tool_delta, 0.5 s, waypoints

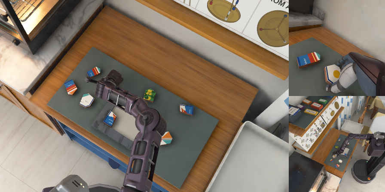R -114 1371 612, -20 97 12, 54 0 84, 40, tips 12 3 105, 12 76 106, 5 36 62, -8 34 56, -18 32 50. Base. Camera 1402, 2 93 37, 100 -3 0

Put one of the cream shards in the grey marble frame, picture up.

R499500504500500500489t500508500i500492500m500500500l500500500 B500500500
